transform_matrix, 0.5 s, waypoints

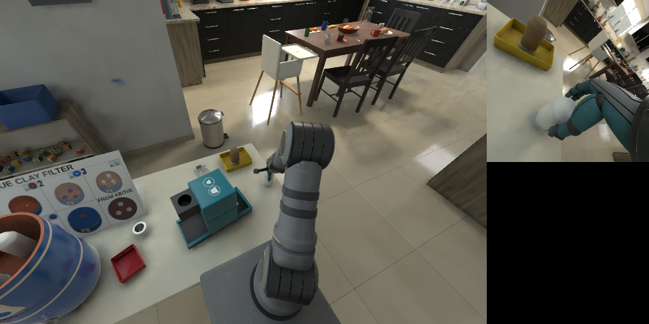R 464 -219 85, 0 0 -100, 87 -49 0, 60, tips 12 3 104, 18 76 105, 3 75 105. Base. Head -25 48. Camera 11 125 779, 61 -28 -74, -42 -91 0
matrix: 0.492 0.870 -0.001 0.464 0.870 -0.492 0.004 -0.219 0.003 -0.003 -1.000 0.085; gripper: 0.060; thumb: 0.012 0.003 0.104; index: 0.018 0.076 0.105; middle: 0.003 0.075 0.105
base: 0.000 0.000 0.000
head: -0.436 0.838

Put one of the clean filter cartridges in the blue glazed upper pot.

matrix: 0.493 0.870 -0.001 0.464 0.870 -0.493 0.004 -0.219 0.003 -0.003 -1.000 0.085; gripper: 0.042; thumb: 0.013 0.011 0.104; index: 0.018 0.066 0.105; middle: 0.003 0.065 0.105
